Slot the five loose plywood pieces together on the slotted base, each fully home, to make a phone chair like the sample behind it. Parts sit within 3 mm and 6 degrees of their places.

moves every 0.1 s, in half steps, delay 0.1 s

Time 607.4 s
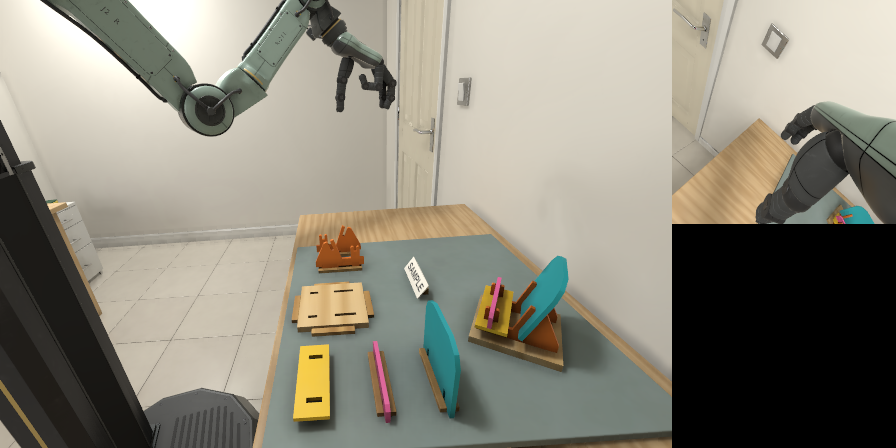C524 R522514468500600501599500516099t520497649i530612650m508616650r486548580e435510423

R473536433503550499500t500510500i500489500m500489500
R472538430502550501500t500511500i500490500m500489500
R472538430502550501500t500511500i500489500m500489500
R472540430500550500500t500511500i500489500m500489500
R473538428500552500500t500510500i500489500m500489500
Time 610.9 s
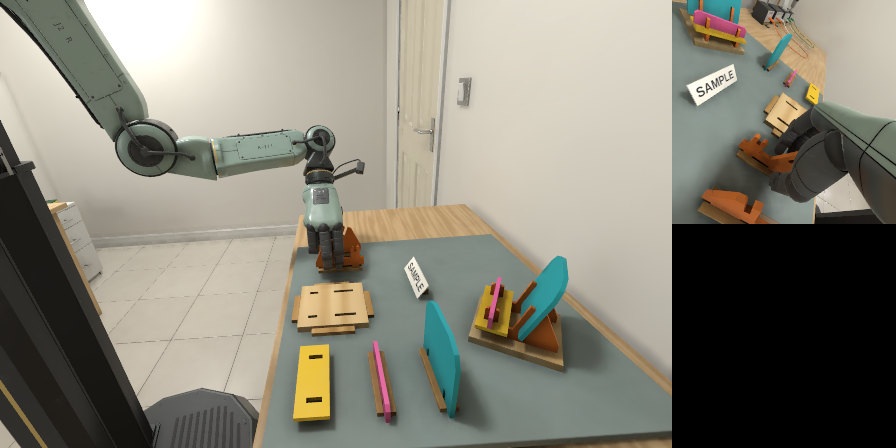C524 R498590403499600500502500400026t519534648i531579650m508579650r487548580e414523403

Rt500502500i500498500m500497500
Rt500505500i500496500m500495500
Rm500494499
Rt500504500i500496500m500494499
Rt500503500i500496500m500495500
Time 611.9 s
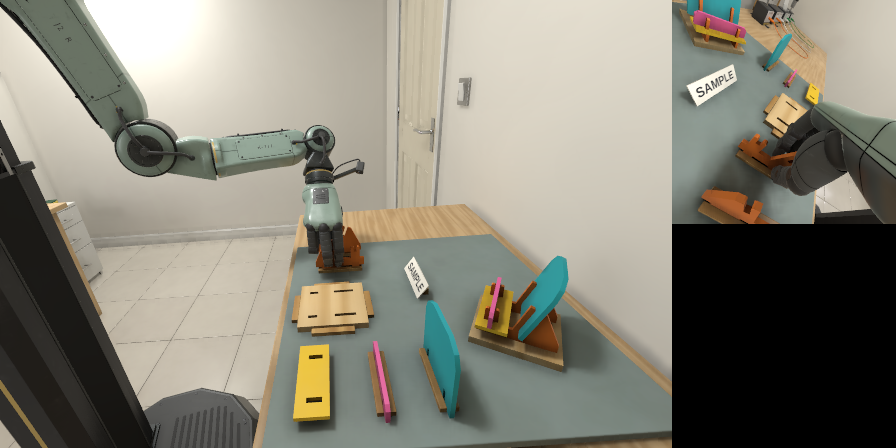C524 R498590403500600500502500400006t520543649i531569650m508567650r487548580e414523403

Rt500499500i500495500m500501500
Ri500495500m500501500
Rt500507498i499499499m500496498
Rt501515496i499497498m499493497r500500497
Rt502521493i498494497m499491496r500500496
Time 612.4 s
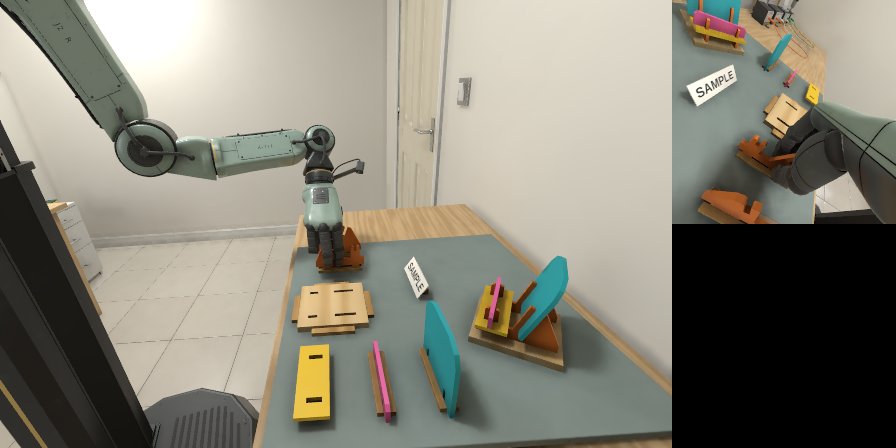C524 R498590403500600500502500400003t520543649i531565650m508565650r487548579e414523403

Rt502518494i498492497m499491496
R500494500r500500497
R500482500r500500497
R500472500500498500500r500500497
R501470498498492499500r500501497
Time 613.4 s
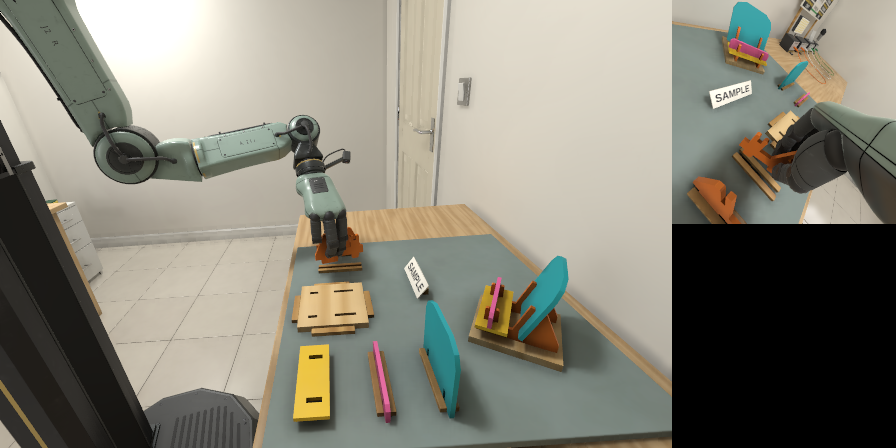C524 R499583400500600498534498406001t520545648i530565650m508565650r487550569e405525400

R500500482496434496500t501517494r500502499
R500500482496436496500
R500500482497438496500
R502500483498440495500
R502500483498444495500
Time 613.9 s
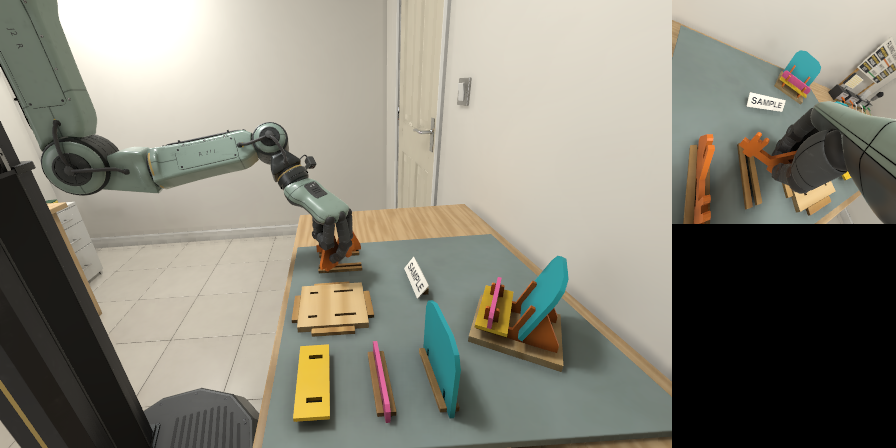C524 R499583396504600496581494442001t520545648i530565650m508565650r487552568e388527393

R501500485498450495500
R500500487500454496500
R502500487500458496500
R502500487500460496500
R502500487500460496500
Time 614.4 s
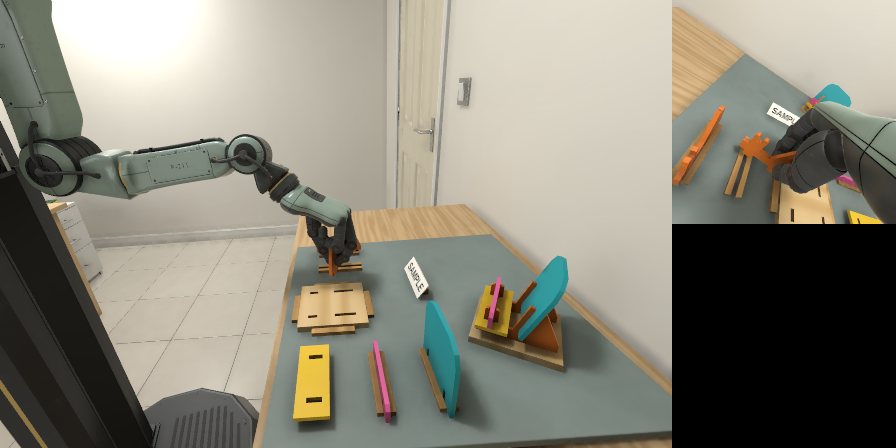C524 R500583392509600497598491484001t520545648i530565650m508565650r487552568e379527392

R500500487500460496500
R500500487499462497500
R502498487501462498500
R502500487501458498500
R502500487501456498500
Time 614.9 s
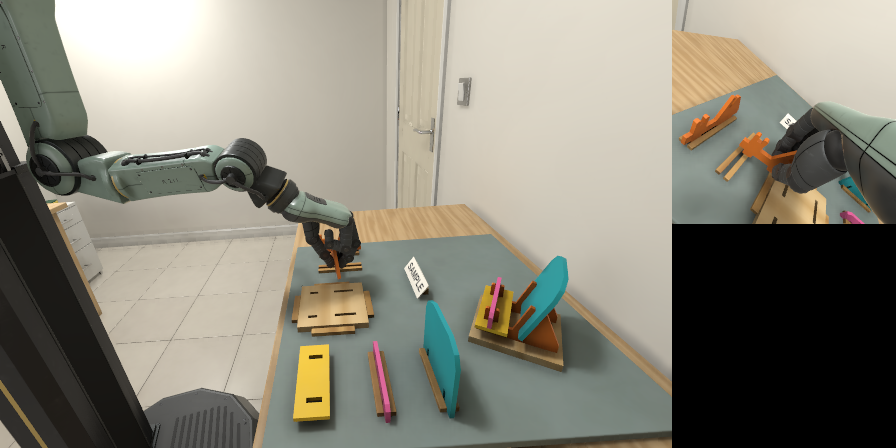C524 R500583389512599502597488521001t520545648i530565650m508565650r487552568e380527394

R503500486502454496500
R502500483502448496500
R503500481502444496500
R504500479502440496500
R504500479503436499500
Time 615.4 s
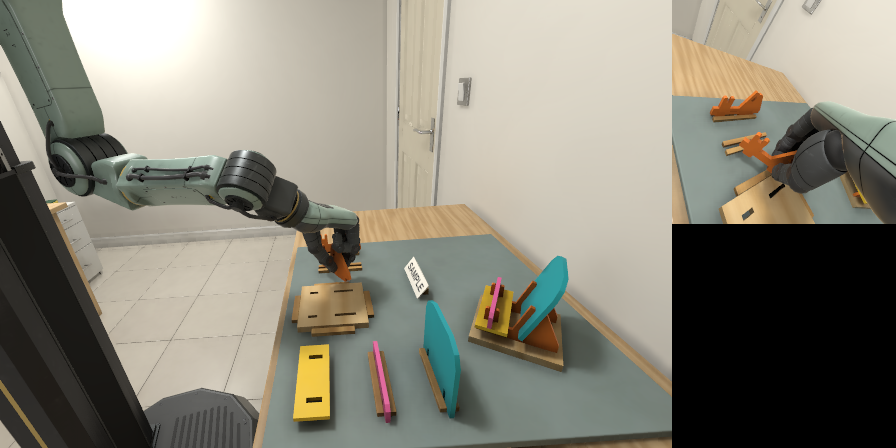C524 R501583385514599509575484564001t520545648i530565650m508565650r487552568e393527390

R504500479503434499500
R504500479503434499500
R505500482504436502500
R505498482504438502500
R504498484502446501500
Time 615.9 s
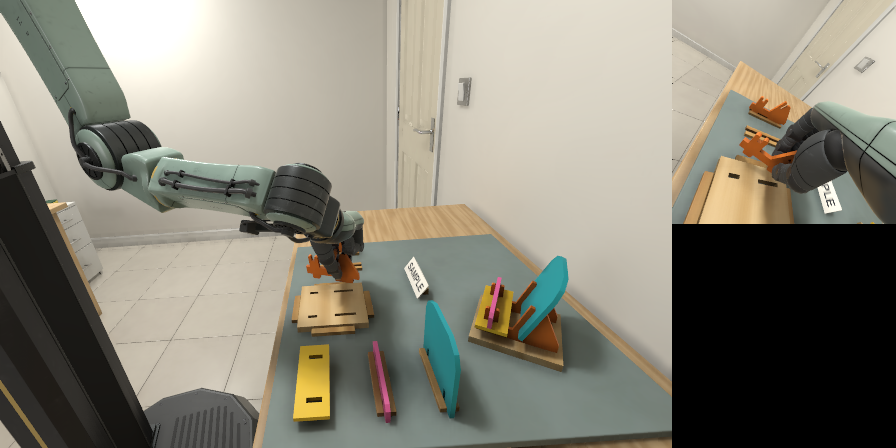C524 R502583380508598519524480595001t520545648i530565650m508565650r487552568e416522378

R503500486501456503500
R501504494501472503500
R501506498
R498506499499498502500
hold
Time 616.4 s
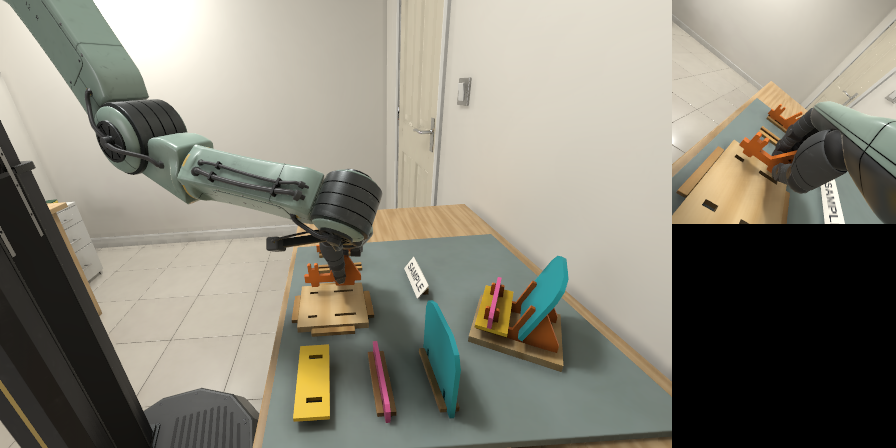C524 R502584378502598522497478598001t520545648i530565650m508565650r487552568e432514371

hold
hold
R496512503498496499500
R493522505498494499500
R496518504
R498508499500498500500
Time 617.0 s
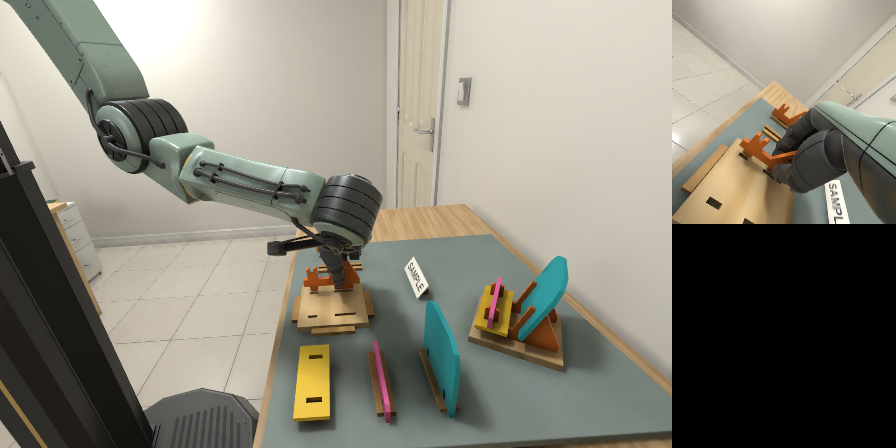C524 R501586378502598521495479598001t520545648i530565650m508565650r487552568e432514371

R500504496500498500500
R499504493500498500500
R499504493498498499500
R501502494497496501500
R499502502488498501500
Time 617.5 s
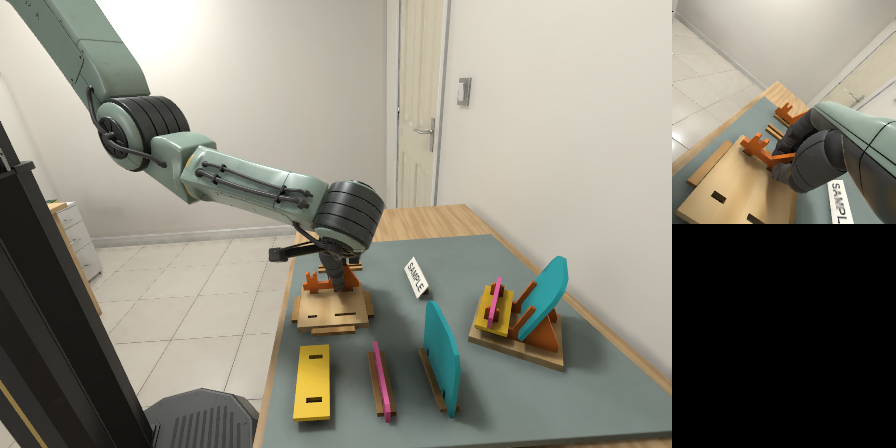C524 R501587377502598521493479598001t520545648i530565650m508565650r487552568e433513370

R500502509480500499500
R499502511480502499500
R500502509484502501500
R500502504
hold
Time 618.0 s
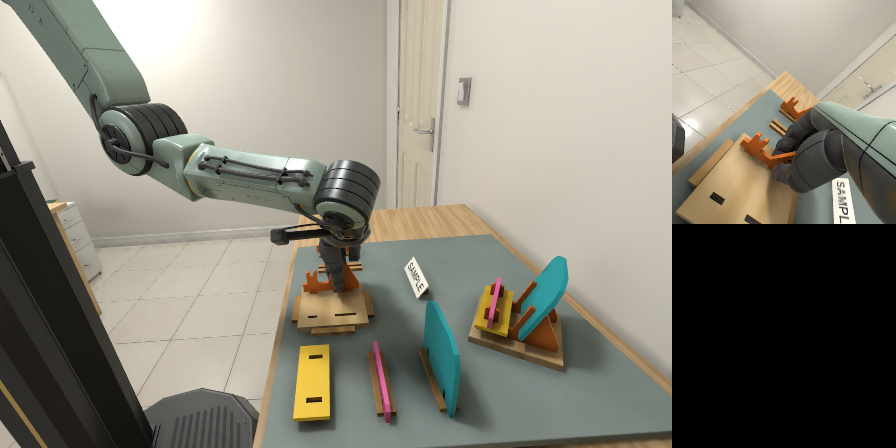C524 R501588378501600507493493600001t520545648i530565650m508565650r487552568e430516375

hold
hold
R499504502497500501500
R500508504495502502500
R500510504
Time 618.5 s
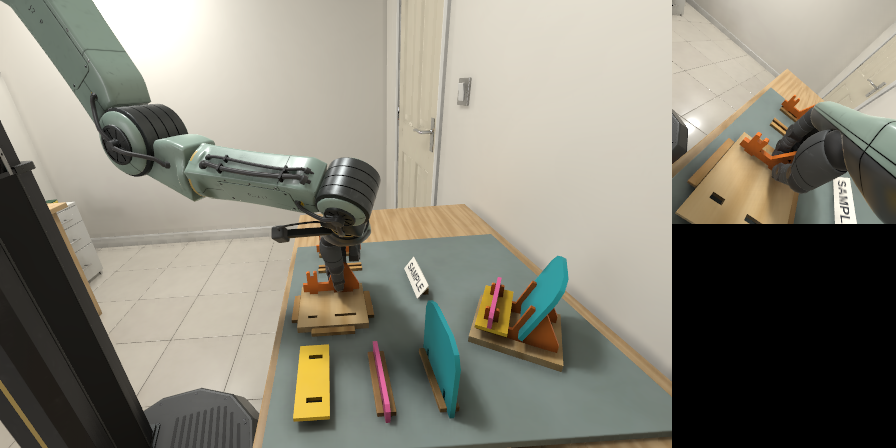C524 R501588378501600506493494600001t520545648i530565650m508565650r487552568e430516376

R501510503498500499500
R500506500
hold
hold
R502500501
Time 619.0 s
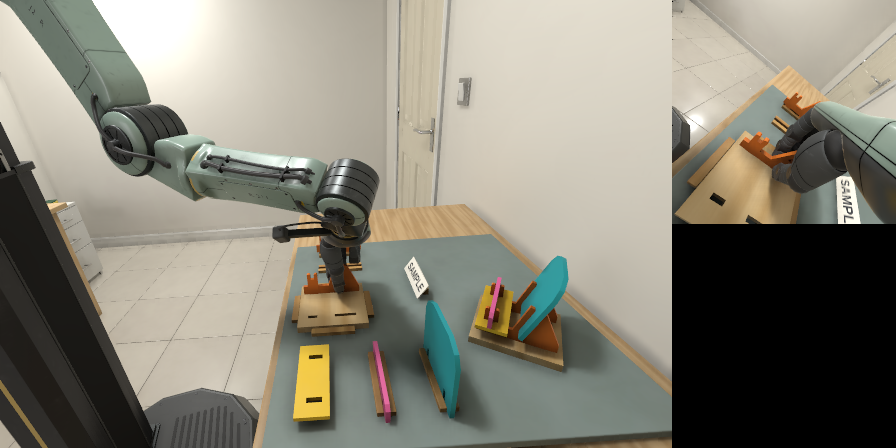C524 R501590379501600504494496600001t520545648i530565650m508565650r487552568e430516376

hold
hold
hold
Rt501514495i499493497m499492496
Rt500506498i499497499m500497498
Rt500499500i500501500m500501500
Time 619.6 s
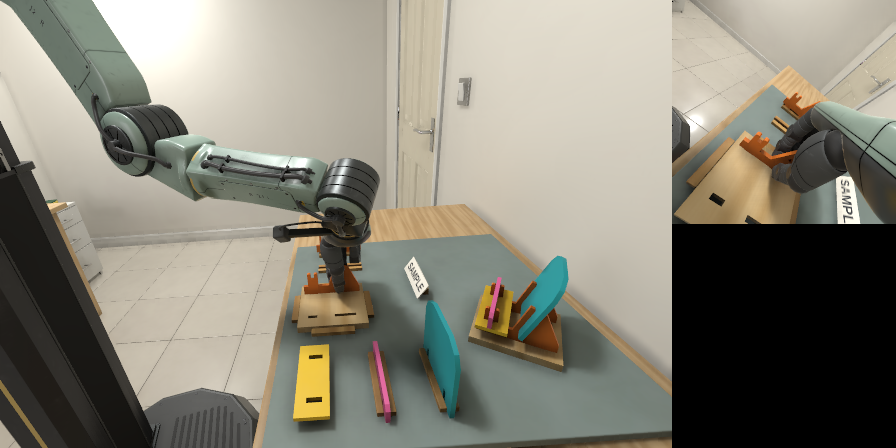C524 R501590379501600504494496600001t520545648i531565650m508565650r487552568e430516376

hold
Ri500501500m500501500
Rt500499500i500501500m500501500
Rt500498500i500503500m500502500
Rt500494500i500507500m500507500r500499502
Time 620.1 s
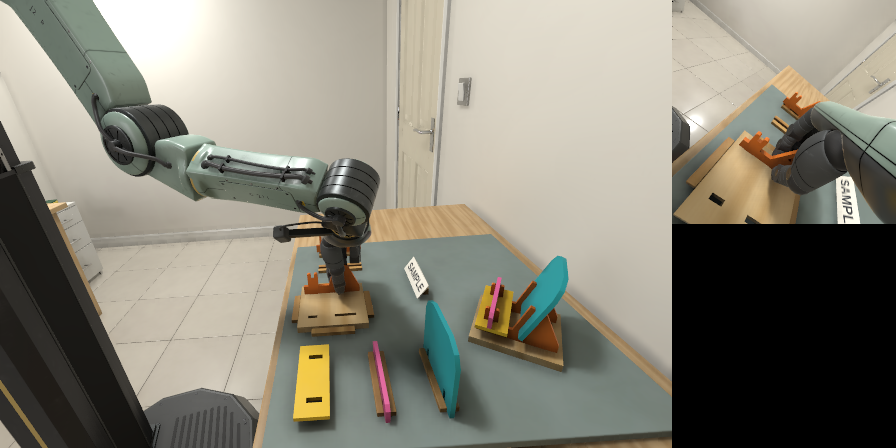C524 R501590379501600504494496600005t520543649i531567650m508567650r487552568e430516376

Rt500491500i500509500m500511500r500498506
Rt500490500i500511500m500512500r500499506
Rr500499507
Rt500497500i500504500r500499506
Rr500498505
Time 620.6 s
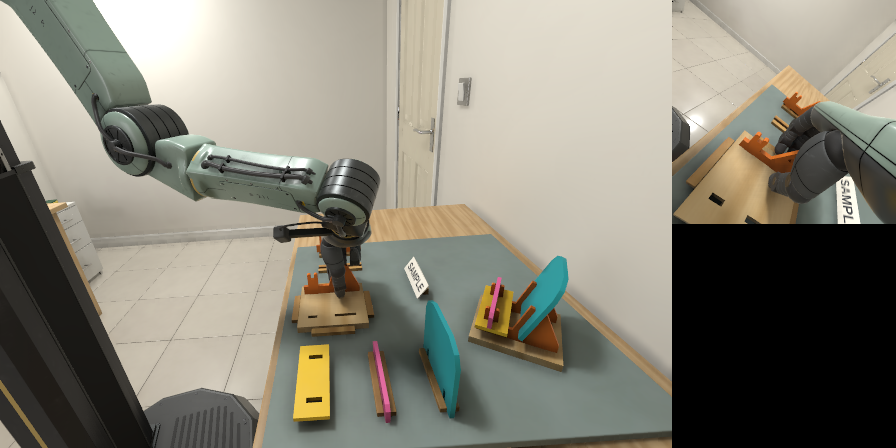C524 R502590379501600504494496600030t519532649i531580650m508580650r487550576e430516376

hold
hold
R498490499
R498476499
R500452500
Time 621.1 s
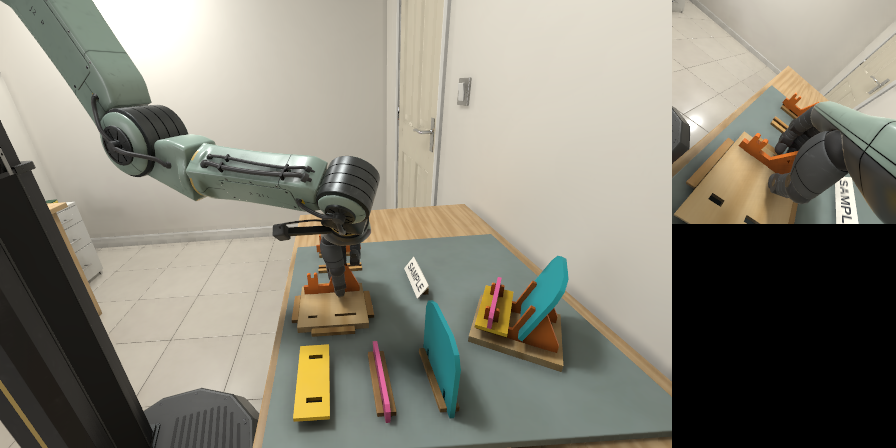C524 R501588379501600504494496600030t519531649i531581650m508581650r487548579e429517376

R501430503
R500420504
R501426512
R504448531499502497500
R505472556499502493500
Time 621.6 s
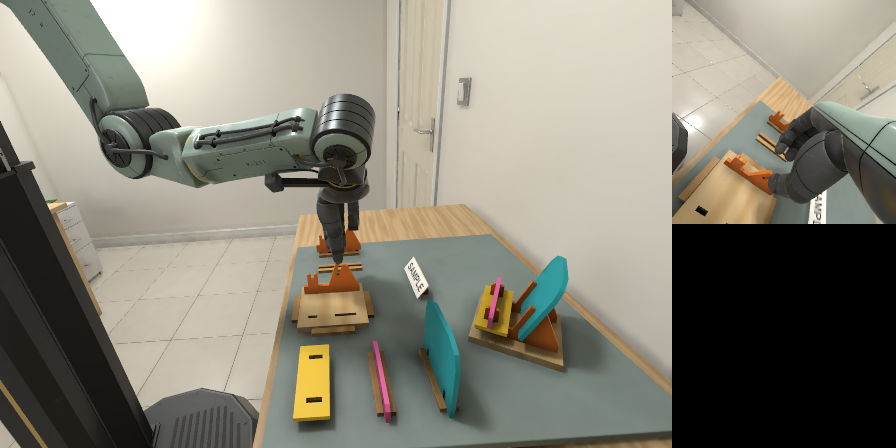C524 R502570380502600503494497600030t519531649i531581650m508581650r487548579e428518377

R505490579500502491500
R506496595499502488500
R508500600499502488500
R508500600500502487500
R508502596500502487500
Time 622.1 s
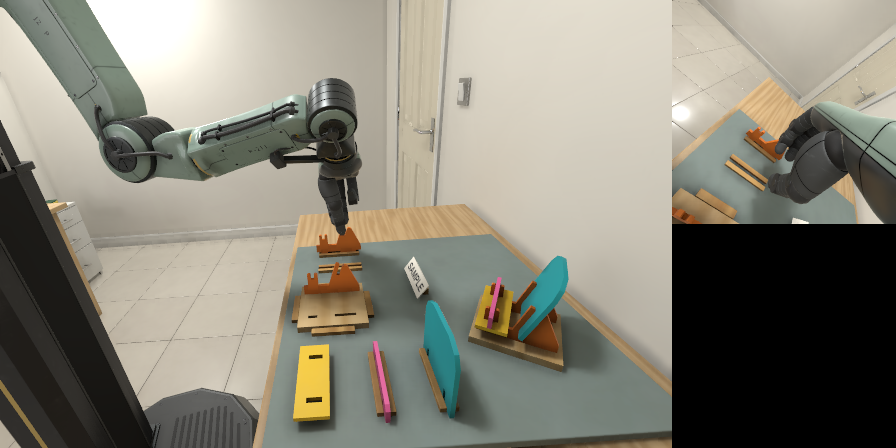C524 R504567404512599501496499600030t520531649i531581650m508581650r487548579e421521386

R506504586500502487500
R503512564500500491500
R503522539501500494500
R502524519
R500518504
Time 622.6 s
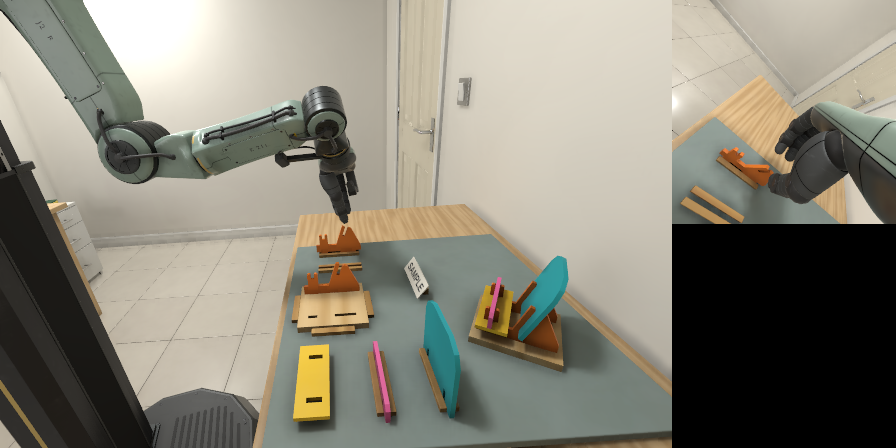C524 R505571421520598500497501600030t520531649i531581650m508581650r487548579e415523392

R500510500501500498500
hold
hold
hold
R499522497t500501500i500499500m500499500
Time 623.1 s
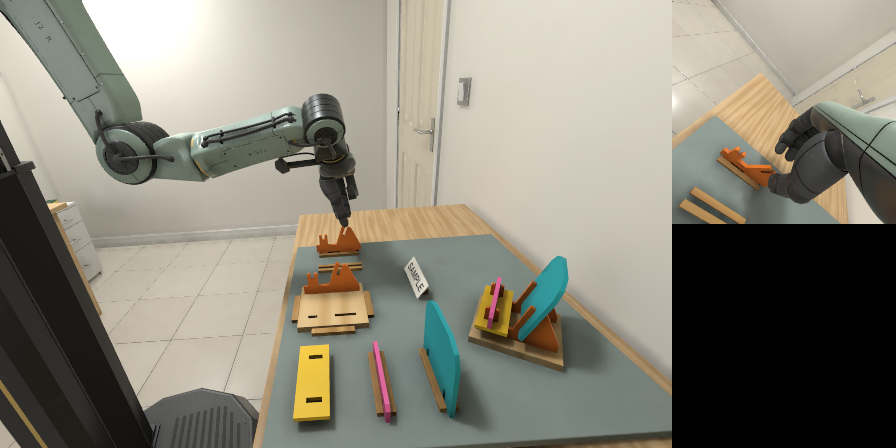C524 R505573422521598500497500600030t520531649i531581650m508581650r487548579e414524392

R497546496t500502500
R496560498t500508499i500497500m500496499r500500499
R500560500t500501500i500499500m500499500r500500501
R500548500t500506498i500497499m500497499r500500499
R500534500t500497500i500501500m500501500r500500501
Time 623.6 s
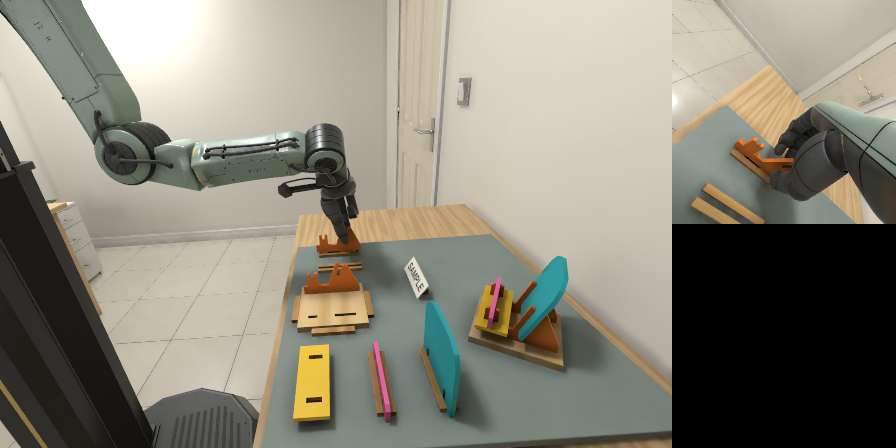C524 R505586421520598501497500600024t520536648i531578650m508578649r487548579e414524392

R500518500501502498500i500501500
Rm500501501
R500498500500500500500
hold
R500500500t500501501m500498500
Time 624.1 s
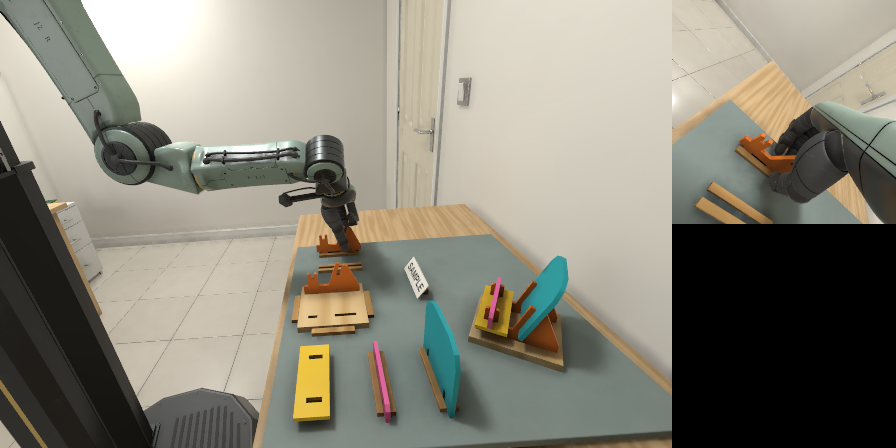C524 R505589421521598501497500600026t519533648i531579650m508579650r487548580e414524392

Rt500504501i500496501m500495500
Rt500505500i500496500m500495500
Rt500506500i500495500m500495500
Rt500505500i500494500m500494500
Rt500504500m500495500
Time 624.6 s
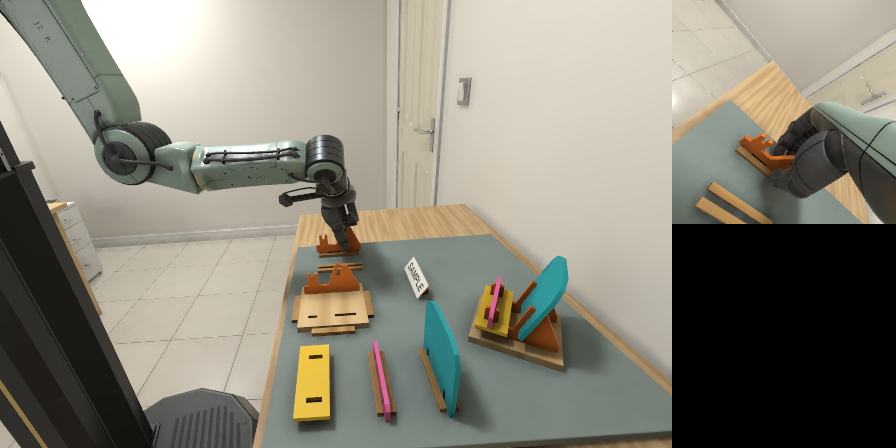C524 R505589421521598501497500600015t520539649i531574650m508573650r487548580e414524392

Rt500505500i500494500m500494500
Rt500505500i500494500m500494500
Rt500505500i500494500m500494500
Rt500500499i500494499m500499499
Rt500508497i499497498m500497497r500500499
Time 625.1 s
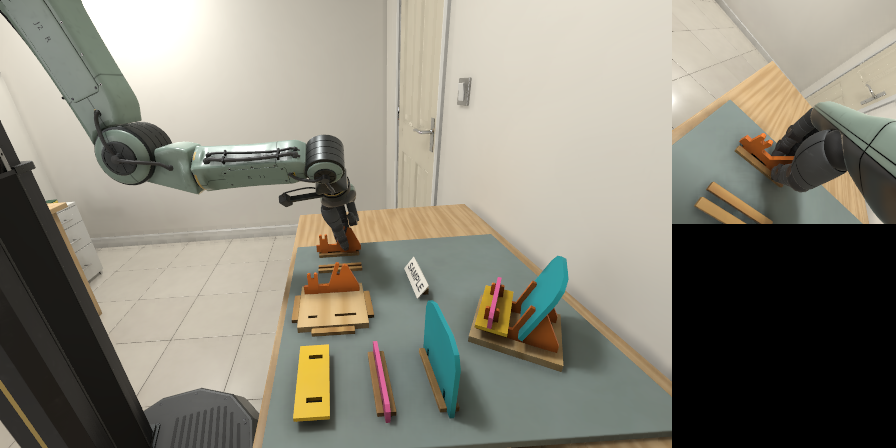C524 R505589421521598501497500600003t520543650i531566651m508565651r487548580e414524392

Rt501515494i499495497m499494496r500500496
R500498500t502520493i498494497m499492496
R500490500i498493497r500500496
R500478500m499491496r500500497
R499460497r500500497
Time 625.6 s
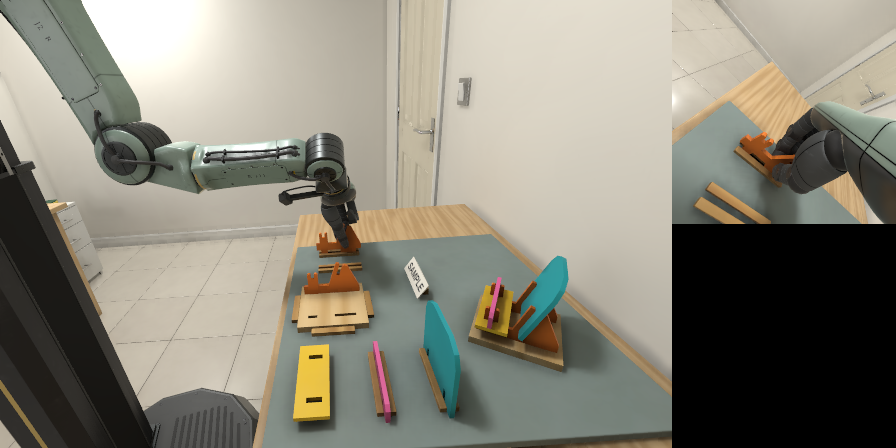C524 R505588421521598501497500600001t519546648i530566650m508565650r487548575e414524392

R498442490t502517494i499492497r500500497
R499432475503500499500r500501497
R497428458504500500500
R497428440506500501500r500501497
R498430425508500502500
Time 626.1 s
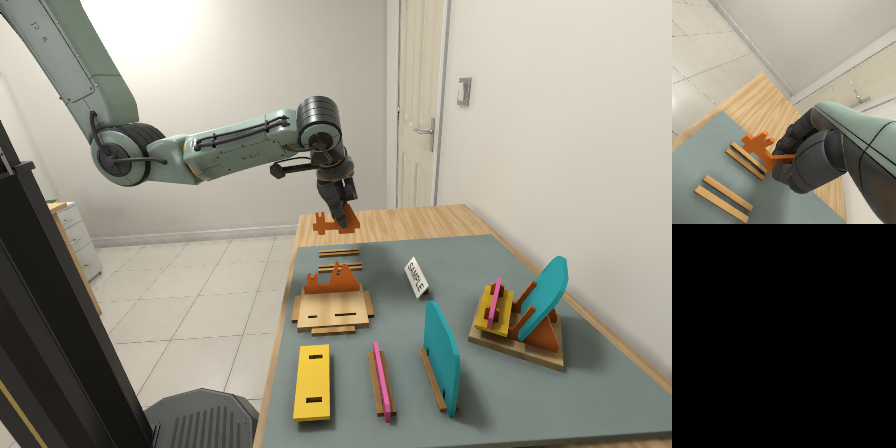C524 R504570414522598503497497600001t520546648i531566650m508565650r487549571e413524391

R497442418508500502500
R497458418508498502500r500501498
R496480419508498502500
R496498419506500501500
R495516417506500501500r500501499
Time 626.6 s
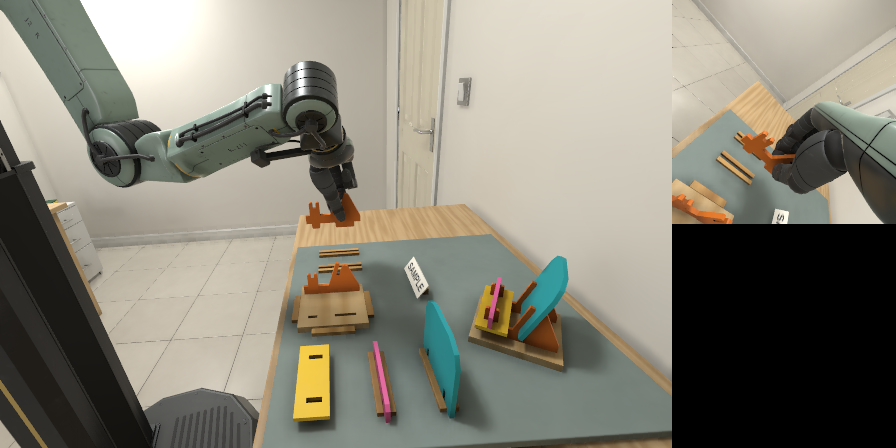C524 R504559393521597511497489599001t520546648i531566650m508565650r487551568e417522383

R495530417506500501500
R495546417506500501500
R496556419506500501500
R496562424506500501500
R497562431504500500500
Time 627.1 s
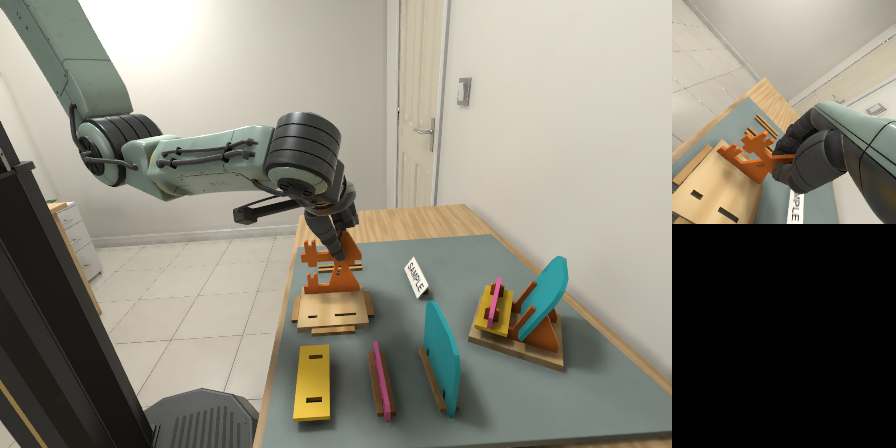C524 R502570371521596519497481598001t520546648i531566650m508565650r487551567e422519373

R495554448502500501500
R495544466502500501500
R499530484
R501516494
R500508500
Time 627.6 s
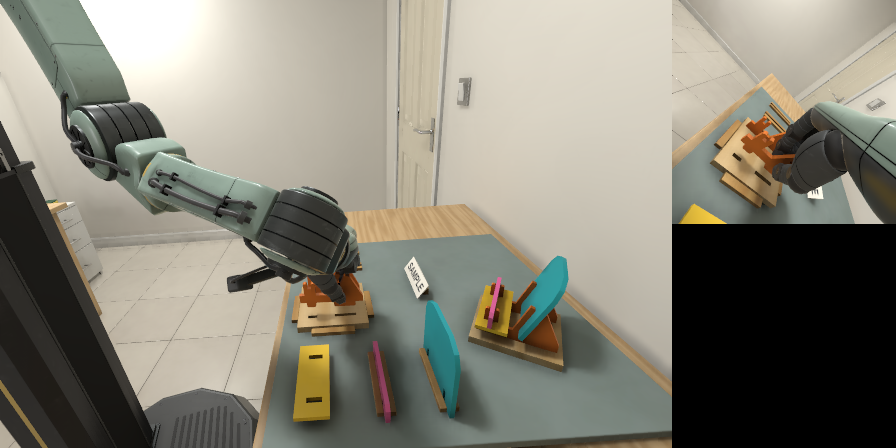C524 R502582360521595523496478597001t520546648i531566650m508565650r487551567e427515365

hold
hold
hold
R498512499499496497500
R499522497497492496500
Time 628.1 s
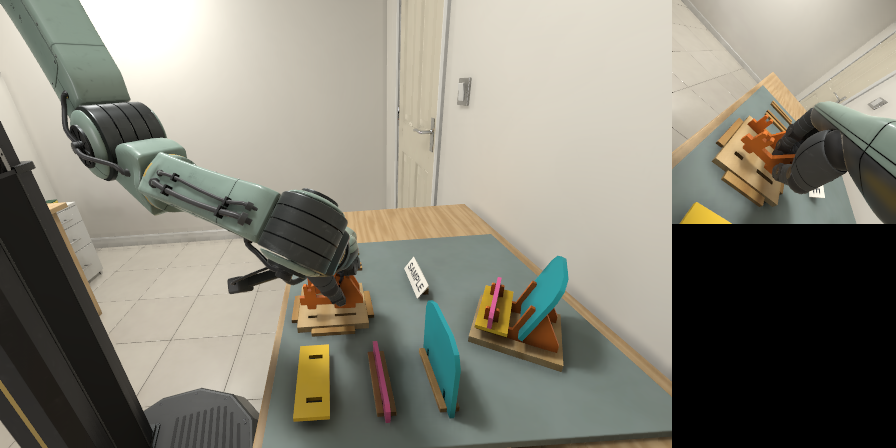C524 R502583360521595522496479598001t520546648i531566650m508565650r487551567e427515365

R501518498
R501510498
R499504497500500500500
R498502495500498500500
R499502493
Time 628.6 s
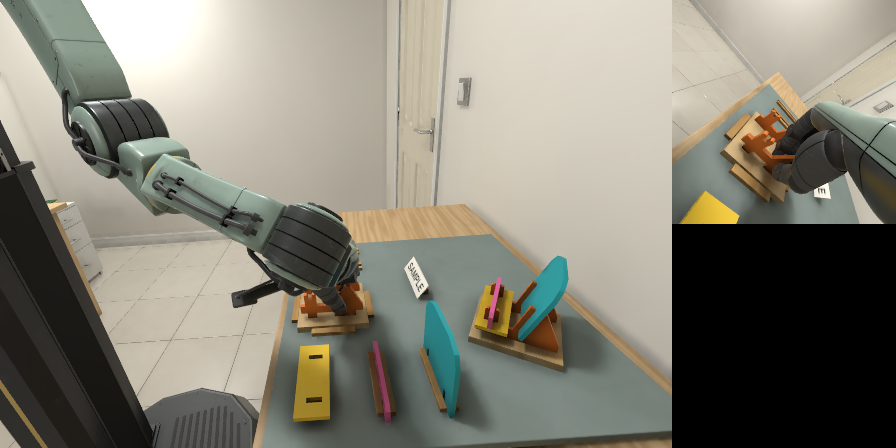C524 R502587360521595522492479598001t520546648i531566650m508565650r487551567e429514364

R501502494498498499500
R502500501489498499500
R500500509479500501500
R499502511479502501500
R500504509484502501500
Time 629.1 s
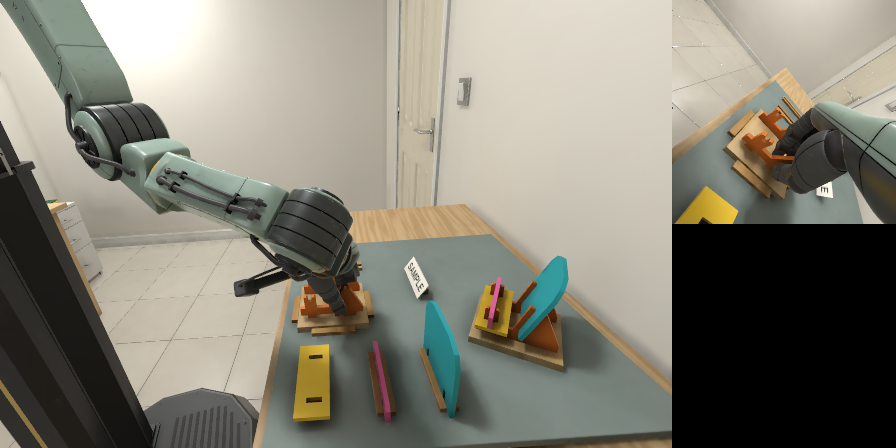C524 R502587360521597513491489599001t520545648i531566650m508565649r487551567e427515366

R502504505
hold
hold
R500498500
hold
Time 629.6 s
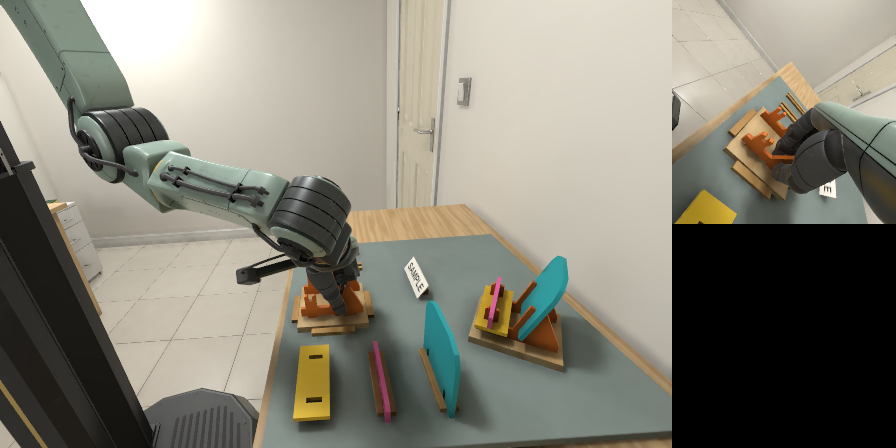C524 R502588360521598508492494599001t520545648i531566650m508565649r487551567e425517369

R499502502497500501500
R501508503495502502500t501517495i498491497
R501510503
R499510502
hold
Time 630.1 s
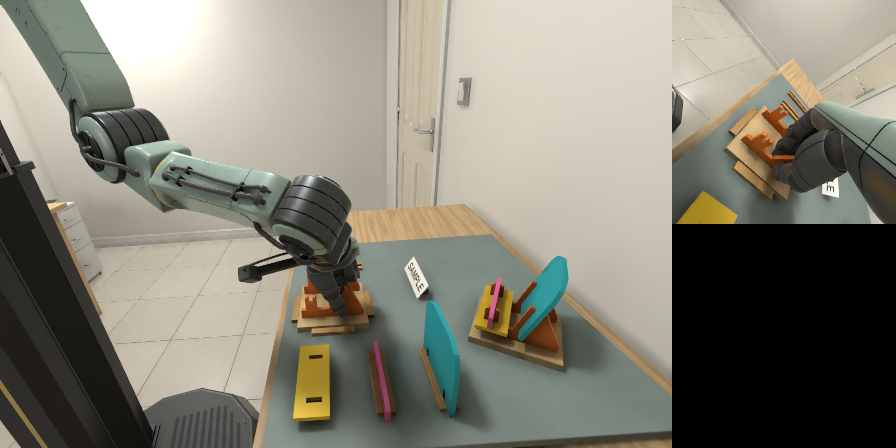C524 R502589361520598505493496600001t520545649i531566650m508565650r487551567e425517370

hold
R500500500
hold
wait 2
Rt501515495i498493497m500493497
Rt500506498i499497499m500497499
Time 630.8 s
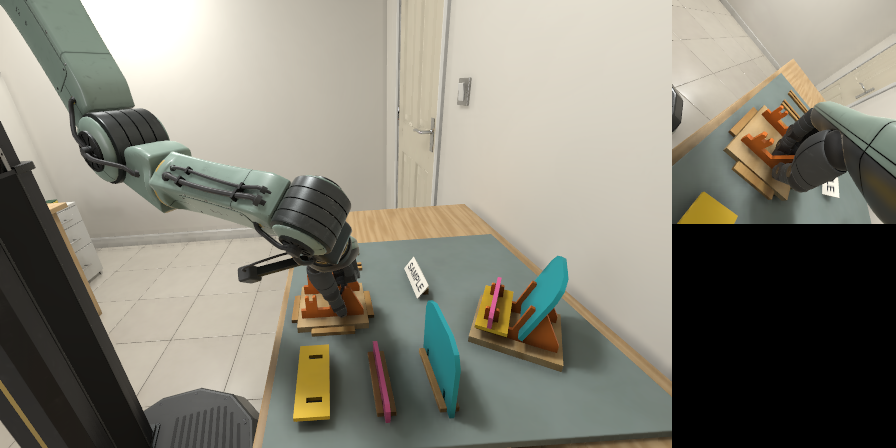C524 R502589361520598505493496600001t519545649i531566650m508565650r487551567e425517370

Rt500499500i501500500m499500500
Ri500501500m500501500
Ri500501500
Rt500499500i500501500m500501500
Rt500498500i500502500m500502500
